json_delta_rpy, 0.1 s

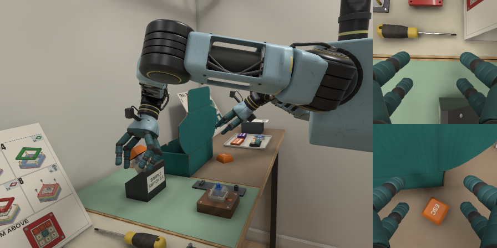R 488 -132 149, 73 13 -67, 15 -99 -3, 66, tips 19 -42 131, 19 41 131, -19 41 131, -19 -42 131. L 479 352 145, -14 55 -82, 97 24 -1, 57, tips 19 36 131, 19 -36 131, -19 -36 131, -19 36 131. Base. Camera -34 744 378, 63 -75 -21, -77 -63 -5

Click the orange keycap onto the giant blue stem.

{"right": {"position": {"x": 2.2, "y": 0.3, "z": -12.8}, "rotation": {"roll": -0.1, "pitch": 2.2, "yaw": -5.3}, "grip": 0.60}, "left": {"position": {"x": -0.3, "y": 0.2, "z": 0.0}}}
